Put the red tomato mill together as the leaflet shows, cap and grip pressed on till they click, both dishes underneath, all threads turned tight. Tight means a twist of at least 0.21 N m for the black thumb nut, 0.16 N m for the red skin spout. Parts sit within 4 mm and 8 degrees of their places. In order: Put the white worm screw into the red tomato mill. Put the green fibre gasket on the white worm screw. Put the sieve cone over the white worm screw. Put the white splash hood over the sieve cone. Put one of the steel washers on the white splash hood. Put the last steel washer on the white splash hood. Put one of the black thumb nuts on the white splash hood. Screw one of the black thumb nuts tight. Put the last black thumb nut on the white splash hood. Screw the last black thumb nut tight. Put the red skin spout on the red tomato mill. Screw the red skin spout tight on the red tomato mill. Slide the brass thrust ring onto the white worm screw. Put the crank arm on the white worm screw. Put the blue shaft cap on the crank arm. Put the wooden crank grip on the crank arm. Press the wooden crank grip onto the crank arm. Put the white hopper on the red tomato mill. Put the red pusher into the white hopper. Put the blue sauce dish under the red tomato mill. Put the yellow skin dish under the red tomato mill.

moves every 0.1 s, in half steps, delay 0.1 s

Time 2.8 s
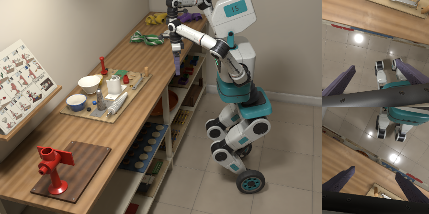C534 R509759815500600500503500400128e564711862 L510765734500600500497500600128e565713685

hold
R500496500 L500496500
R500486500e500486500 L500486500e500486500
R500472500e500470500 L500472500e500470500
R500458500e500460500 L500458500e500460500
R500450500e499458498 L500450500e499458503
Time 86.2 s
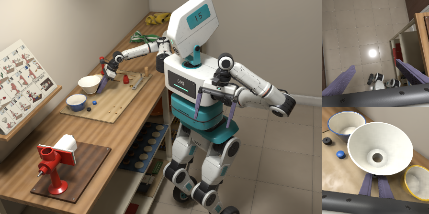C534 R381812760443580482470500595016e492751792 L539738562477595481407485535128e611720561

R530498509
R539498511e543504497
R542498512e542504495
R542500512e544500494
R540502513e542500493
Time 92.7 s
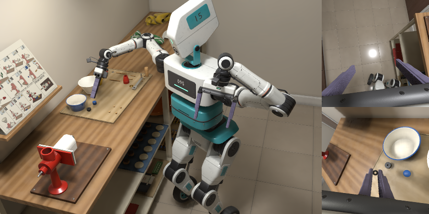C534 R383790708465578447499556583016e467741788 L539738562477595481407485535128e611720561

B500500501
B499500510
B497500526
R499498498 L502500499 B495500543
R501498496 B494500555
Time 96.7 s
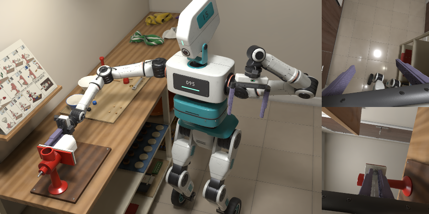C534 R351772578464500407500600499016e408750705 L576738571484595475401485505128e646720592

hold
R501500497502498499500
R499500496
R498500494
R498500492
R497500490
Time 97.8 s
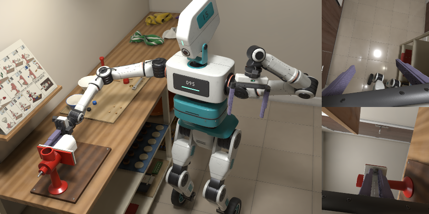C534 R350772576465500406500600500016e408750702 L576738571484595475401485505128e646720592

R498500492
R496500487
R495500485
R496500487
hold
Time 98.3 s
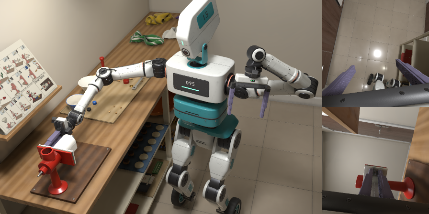C534 R349772573465500406500600500016e408750699 L576738571484595475401485505128e646720592

R499500496502500499500
hold
hold
R499500496500500500510
hold
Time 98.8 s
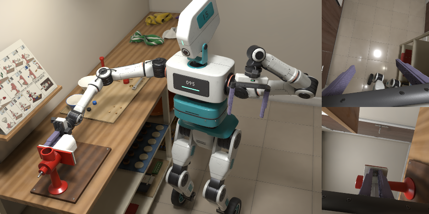C534 R349772573465501406500600501016e408750698 L576738571484595475401485505128e645720592

hold
hold
hold
hold
hold
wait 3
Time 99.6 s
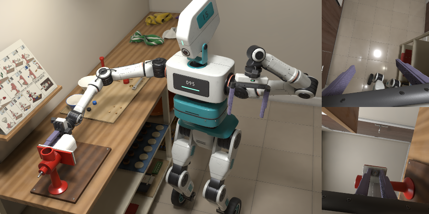C534 R349772573465501406500600501026e408750698 L576738571484595475401485505128e646720592

hold
hold
R505496517
R515496541
R524500570
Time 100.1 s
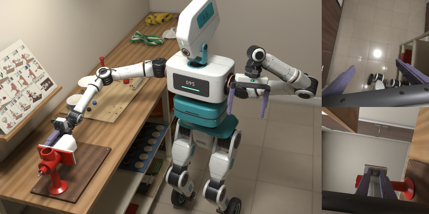C534 R350772574465501406500600501026e408750700 L576738571484596475401485505128e646720592

R532498588
R537496597503500501500
R540492599506500500500
R540494601511500501500
R538496601513502502500
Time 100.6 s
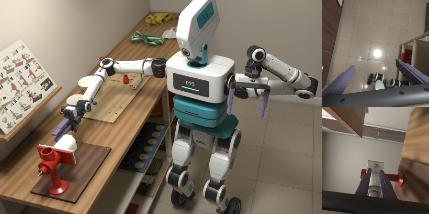C534 R358771597464503407500600504026e412748726 L576738571484596475401485505128e646720592

R537500602519502500500
R533502597521502500500
R523500572517502501500
R517502541511498501500e532528540 Le498500501
R514502523508498499500e526538528
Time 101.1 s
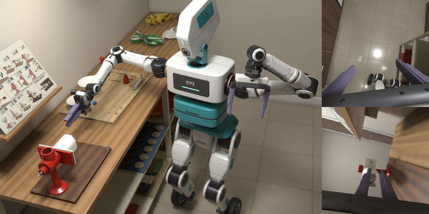C534 R366771623461517409500598519026e425742750 L576738571484596475401485505128e646720592

R514502525506498498500
R513504527506498498500
R510502526506500500500
R508500527506500500500
R513502546513500500500
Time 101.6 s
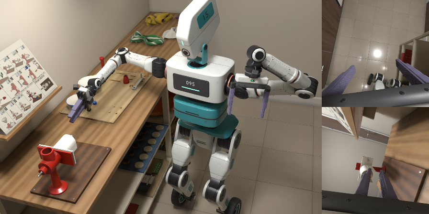C534 R369771631462523410500597525026e431748757 L576738571484596475401485505128e645720591

R520504577521498500500
R525506599525498498500e569518552
R528506602525498498500e568520543
R522508589525498498500
R515506569520498498500
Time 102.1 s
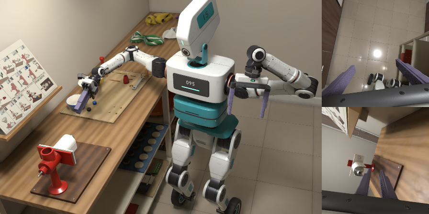C534 R374772652463539416500591542026e445751768 L576738571484595475401485505128e646720591

R510504543512498498500
R504502518
hold
hold
hold
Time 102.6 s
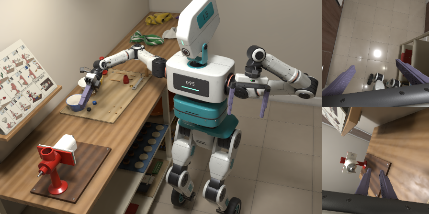C534 R377773662464548420500586551026e451751771 L576738571484596475401485505128e646720591

R500500500
B500500504
B500500517
B500500535
R501500497 L502500499 B500500551
R501500496 B500500559
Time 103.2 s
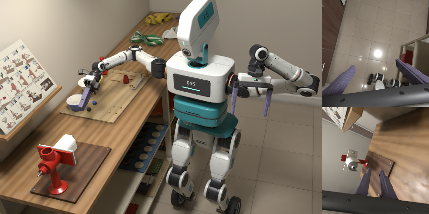C534 R378773653468548418498586551026e447751766 L582738573486596474401485500128e650720597

L503500501 B500500561
B500500556
B500500545
B500500529
R499500503 L497500499 B499500512
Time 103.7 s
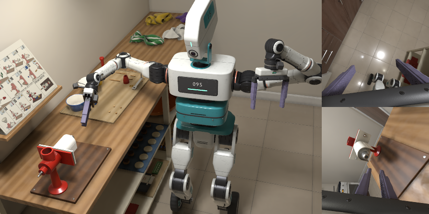C534 R387773619486548413487586549026e430751744 L604738583491595472403485479128e665720621

R499500504 B490500501
B474500498
B459500499
B450500500
B449500500
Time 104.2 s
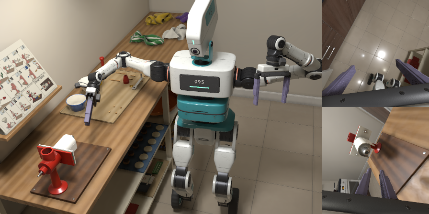C534 R391773625488548413486586549026e432751751 L608738594492596472404485477128e669720633

L499500498 B455500500
B467500500
B482500500
B496500495
B502500482
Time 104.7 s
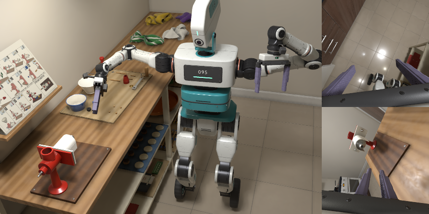C534 R397773647488547413486586549026e438751772 L614737615492595471404485478128e675720654

R497502499 L497502497 B502500464
B500500450
B500500440
R499500503 B500500436
L499500498 B499500438
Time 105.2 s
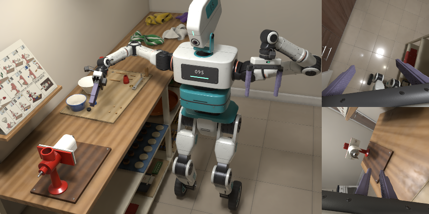C534 R389773669475548416493586551026e448751787 L599738606488595473401485492128e665720636

B499500446
B500500458
R501500497 B500500474
R501500496
R501500496 L503500501
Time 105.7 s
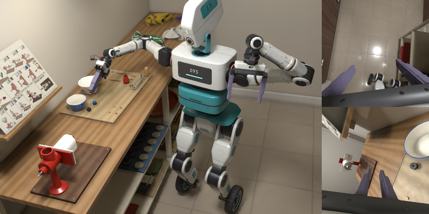C534 R384773700461548421503586551026e464751805 L579738599483596476402485510128e650720616

hold
hold
hold
R505502522506500498500
R511504547512498498500
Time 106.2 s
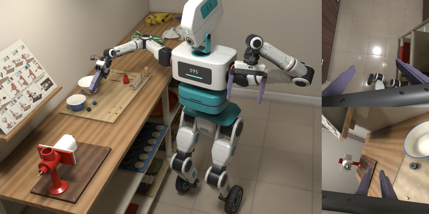C534 R384773699461548421502586551026e464751805 L580738599483596476402485510128e650720616

R517508574520496496500
R521510592525496494500e535496512
R522512602527496493500e538496513
R523514604529494493500e533486511
R521514607531492492500e523480507
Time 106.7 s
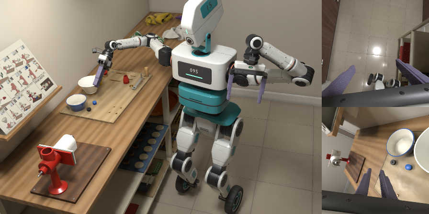C534 R389775719465563431504575566026e473749808 L580738599483596476402485510128e650720616

R519514607531492492500e523476507
R518516610530494490500e516474505
R516516610530492490500e513474502
R516518610530492490500e509474501
R514518611530492490500e502470499
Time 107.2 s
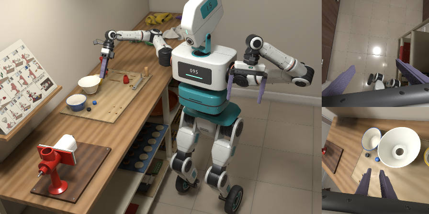C534 R394779749474582449503553585026e479744810 L580738599483596476402485510128e650720616

R512516610530490488500e502472499
R512518610528490489500e499470498
R510520610529492491500e495474497
R508520611526492490500e492478496
R507520609526490490500e488480495
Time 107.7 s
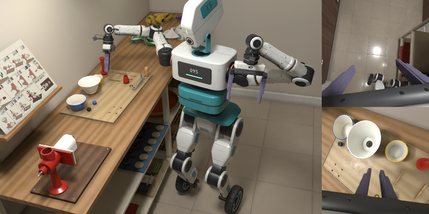C534 R398784779486595471499529596026e480737810 L580738599483595476402485510128e650720616

R505522608526490490500e484484495
R502524606524490490500
R502528606522490491500
R500532605519490494500
R498538599517492495500
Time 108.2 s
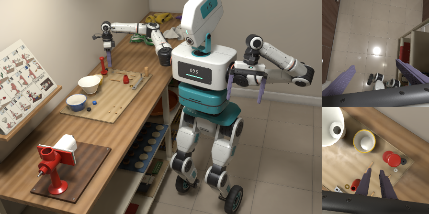C534 R399790809497600491491508599026e475732808 L580738599483595476402485510128e650720616

R498552578511496496500
R496564554506498498500
R496562528e490530501
R497548509
R498526501
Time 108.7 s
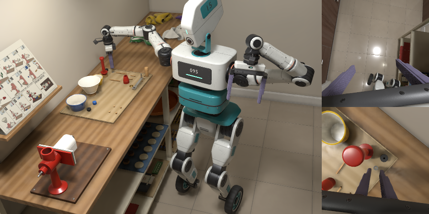C534 R398804827501600499487501599026e470736807 L580738599483595476402485510128e650720616

hold
hold
R500500500
R500502500
R500512500
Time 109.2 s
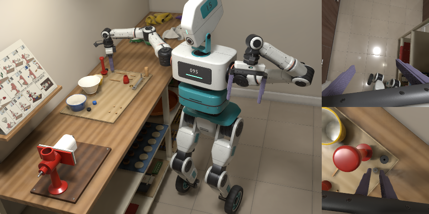C534 R398808827500600500487501599026e470738807 L580738599483595476402485510128e650720616

R500524500503500501500
R499530498
R499526498
R500516500
hold
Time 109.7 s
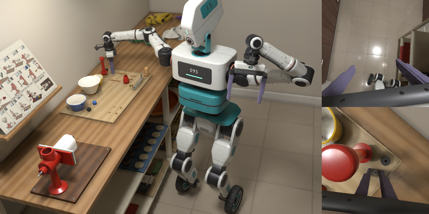C534 R398814827500600501487499599026e471740808 L580738599483595476402485510128e650720616

R500504500500500500492
hold
hold
R501506502500500500492
hold
hold
